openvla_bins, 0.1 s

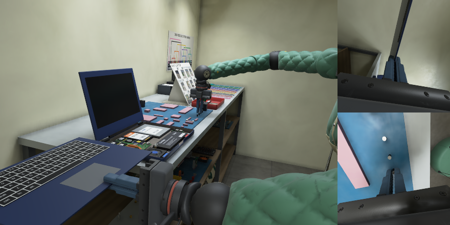R 171 -9 1422, -5 97 23, 93 13 -35, 6. L -113 135 501, -93 -13 35, 5 -97 -23, 3. Base. Camera 343, 6 -97 -23

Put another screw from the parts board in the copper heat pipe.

128 125 127 128 128 128 1 128 128 128 128 128 128 0 128 128 128
